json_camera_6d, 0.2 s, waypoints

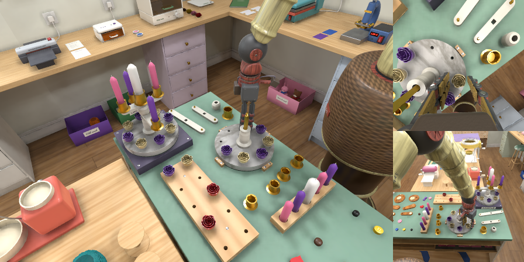R 180 -39 846, 7 71 70, 4 -70 71, 49. Camera 639, -7 -71 -70
{"arm": {"position": [0.180, -0.039, 0.846], "rotation": [-0.997, 0.016, 0.078, 0.044, -0.705, 0.708], "gripper": 0.049}}

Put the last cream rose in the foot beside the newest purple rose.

{"arm": {"position": [0.178, -0.054, 0.832], "rotation": [-0.997, 0.018, 0.080, 0.044, -0.705, 0.708], "gripper": 0.049}}
